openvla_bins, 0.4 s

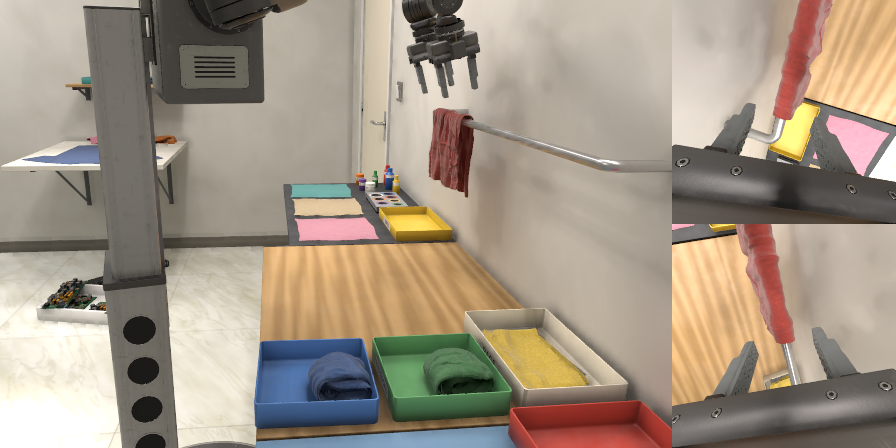R 296 -326 1350, 25 88 41, 96 -29 3, 63. L 275 -375 1525, 27 93 25, -96 28 -4, 64. Base. Camera 537, 1 -96 -28

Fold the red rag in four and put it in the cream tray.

129 135 130 128 128 128 146 129 135 130 128 128 128 148 128 128 128
